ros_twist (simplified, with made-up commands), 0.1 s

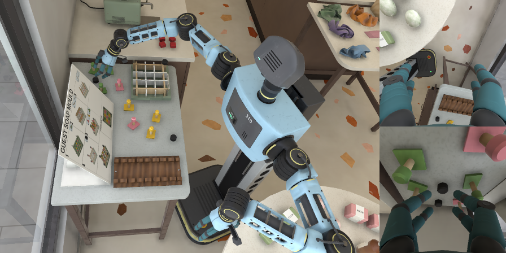R 504 -618 929, 50 -7 -87, 14 99 0, 39, tips 19 -28 131, 19 27 131, -19 27 131, -19 -27 131. L 345 296 1050, 0 0 -100, 100 -5 0, 112, tips 19 66 131, 19 -66 131, -19 -66 131, -19 66 131. Base. Camera 691 454 2031, -35 -46 -81, -90 41 16

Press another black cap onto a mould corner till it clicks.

right_twist: {linear: {x: 0.000, y: 0.000, z: 0.000}, angular: {x: 0.00, y: 0.00, z: 0.00}}
right_gripper: {position: 0.039}
right_thumb: {thumb_x: 0.000, thumb_y: 0.000, thumb_z: 0.000}
right_index: {index_x: 0.000, index_y: 0.000, index_z: 0.000}
right_middle: {middle_x: 0.000, middle_y: 0.000, middle_z: 0.000}
right_ring: {ring_x: 0.000, ring_y: 0.000, ring_z: 0.000}
left_twist: {linear: {x: 0.000, y: 0.000, z: 0.000}, angular: {x: 0.00, y: 0.00, z: 0.00}}
left_gripper: {position: 0.112}
left_thumb: {thumb_x: 0.000, thumb_y: 0.000, thumb_z: 0.000}
left_index: {index_x: 0.000, index_y: 0.000, index_z: 0.000}
left_middle: {middle_x: 0.000, middle_y: 0.000, middle_z: 0.000}
left_ring: {ring_x: 0.000, ring_y: 0.000, ring_z: 0.000}
cmd_vel: {linear: {x: 0.000, y: 0.000}, angular: {z: 0.00}}
